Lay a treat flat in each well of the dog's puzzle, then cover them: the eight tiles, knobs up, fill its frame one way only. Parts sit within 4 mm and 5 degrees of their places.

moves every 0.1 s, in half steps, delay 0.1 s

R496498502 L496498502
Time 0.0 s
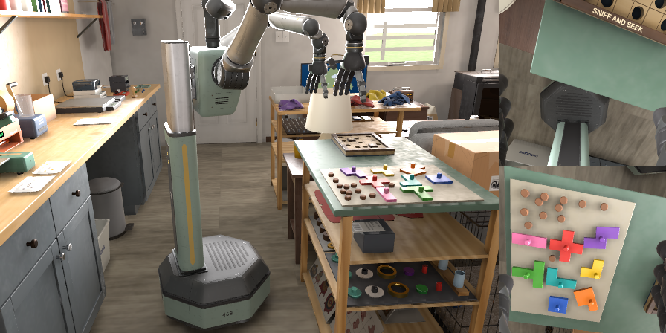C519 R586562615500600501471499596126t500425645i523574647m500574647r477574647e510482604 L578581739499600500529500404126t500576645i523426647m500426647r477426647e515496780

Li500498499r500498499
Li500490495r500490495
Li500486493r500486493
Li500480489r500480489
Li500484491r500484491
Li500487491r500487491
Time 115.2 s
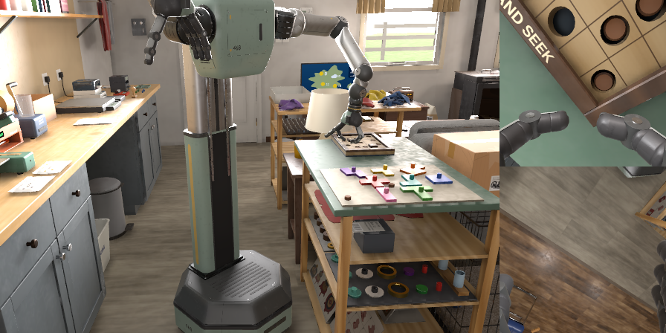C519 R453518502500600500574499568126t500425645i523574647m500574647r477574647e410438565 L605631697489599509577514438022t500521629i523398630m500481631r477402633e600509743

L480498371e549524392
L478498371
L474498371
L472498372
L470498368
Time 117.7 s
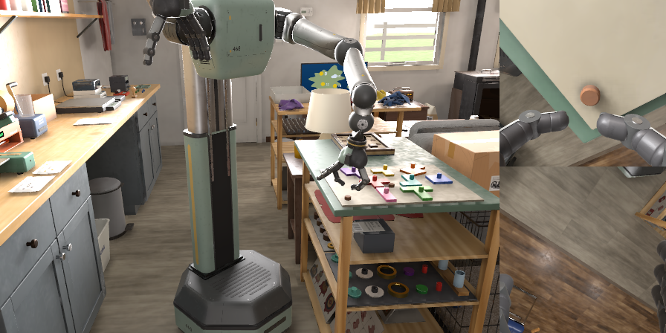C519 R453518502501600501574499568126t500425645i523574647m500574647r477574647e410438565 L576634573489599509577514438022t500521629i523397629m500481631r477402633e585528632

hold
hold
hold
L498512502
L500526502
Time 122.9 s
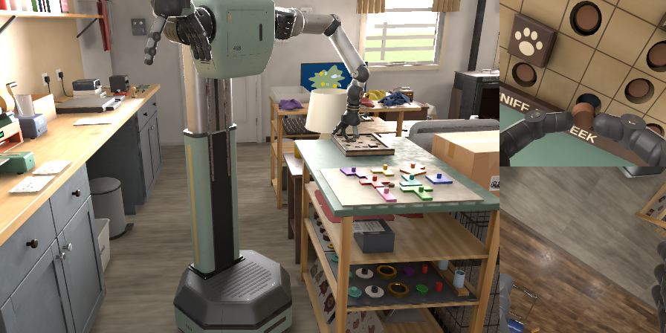C519 R453518502500600501574499568126t500425645i523574647m500574647r477574647e410438565 L611634721494599513536514408015t500518629i523409637m500485630r477407637e592506753

hold
hold
L498500498
L496500496
hold
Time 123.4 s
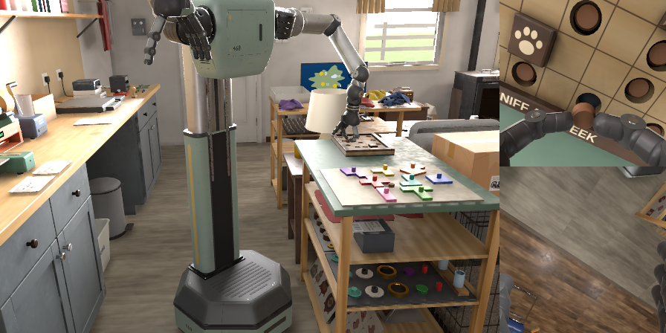C519 R453518502501600500574499568126t500425645i523574647m500574647r477574647e410438565 L611635721495599513536514408015t500518629i523409637m500485630r477407637e592506753

hold
hold
L498504500m500502500
L500510498i500499500
L500514498i500498499r500496496
L500514500i500498499r500495496
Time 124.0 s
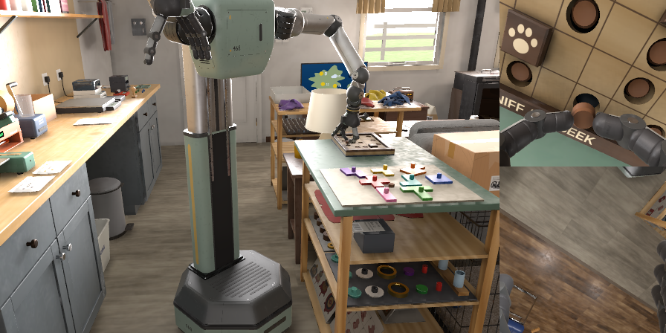C519 R453518502501600500574499568126t500425645i523574647m500574647r477574647e410438565 L611636720494599513536514408015t500518629i523408637m500485631r477407637e593507752

L498512500t500499499i500498499m500502499
L496508502i500498498r500494495
L498504502i500498498m500501499
Li500498498r500495496
Li500497498
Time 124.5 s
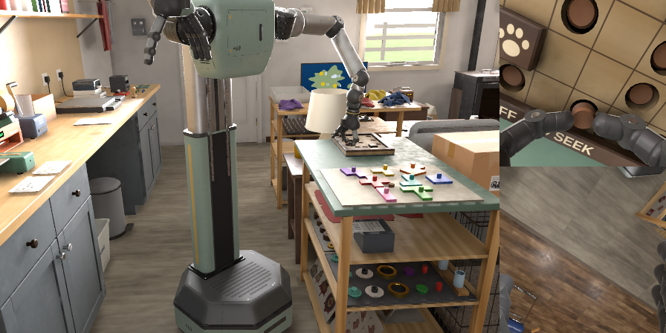C519 R453518502501600500574499568126t500425645i523574647m500574647r477574647e410438565 L611639720494599513536514408015t500518629i523405635m500485631r477406636e594508750

Lm500502499
Lr500498498
Li500501501m500501500r500501501
L498500500t500501500i500502501m500499500
hold
hold
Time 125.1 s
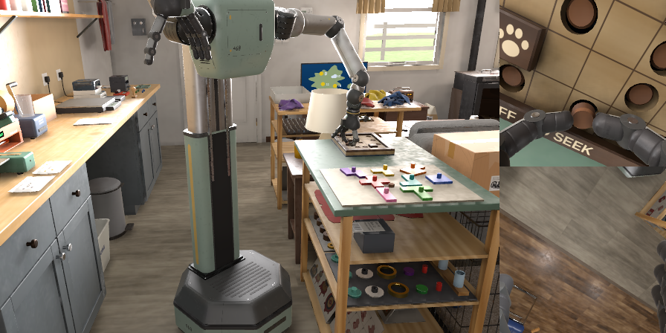C519 R453518502501600501574499568126t500425645i523574647m500574647r477574647e410438565 L611639720495599513536514408015t500518629i523403634m500484631r477404635e594508750

L498488500t500503500i500497498m500497500r500497498
L498476492500502500500i500495496m500496500r500496496
L501464470500506500500i500495496m500497500r500495496
L505458442500512500500i500496497
L506470408500516500500r500494494
